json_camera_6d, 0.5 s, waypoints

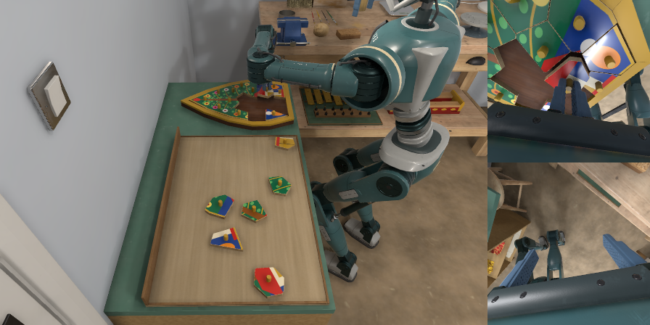R 494 -636 1358, 0 71 71, 69 -51 51, 110. L 95 -309 1346, 7 86 50, 96 -19 20, 11. Base. Camera 801, 0 -71 -71
{"right": {"position": [0.494, -0.636, 1.358], "rotation": [-0.725, -0.488, 0.486, 0.689, -0.513, 0.513], "gripper": 0.110}, "left": {"position": [0.095, -0.309, 1.346], "rotation": [-0.265, -0.465, 0.844, 0.962, -0.188, 0.199], "gripper": 0.011}, "base": [0.000, 0.000, 0.000]}

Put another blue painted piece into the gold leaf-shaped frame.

{"right": {"position": [0.494, -0.636, 1.358], "rotation": [-0.725, -0.488, 0.486, 0.689, -0.513, 0.513], "gripper": 0.110}, "left": {"position": [0.094, -0.302, 1.353], "rotation": [-0.250, -0.468, 0.847, 0.966, -0.176, 0.188], "gripper": 0.000}, "base": [0.000, 0.000, 0.000]}
